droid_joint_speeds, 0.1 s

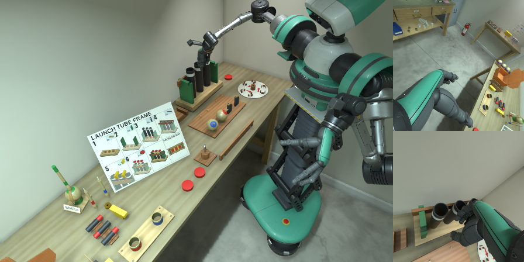R joints 64 101 -73 116 -122 91 -54, 331 -556 270, 17 3 -98, -24 -97 -7, 26, tips 15 26 125, 21 67 126, 4 67 126, -13 68 122, -28 69 109. L joints 21 43 15 135 37 -111 120, 440 340 452, 72 -43 -54, -21 -88 42, 96, tips 15 12 123, 21 -106 124, 4 -106 125, -13 -107 122, -28 -104 102. Torso joints 437. Base. Camera 843 682 1057, -24 -67 -70, -91 40 -6

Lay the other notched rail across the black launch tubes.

[-0.02, -0.34, 0.03, -0.02, 0.27, 0.42, 0.87, 0.73, 0.000, 0.000, 0.000, 0.000, 0.000, 0.000, 0.000, 0.000, 0.000, 0.000, 0.000, 0.000, 0.000, 0.000, 0.000, 0.00, 0.00, 0.00, 0.00, 0.00, 0.00, 0.00, 0.00, 0.000, 0.000, 0.000, 0.000, 0.000, 0.000, 0.000, 0.000, 0.000, 0.000, 0.000, 0.000, 0.000, 0.000, 0.000, 0.000, 0.000, 0.000, 0.00]
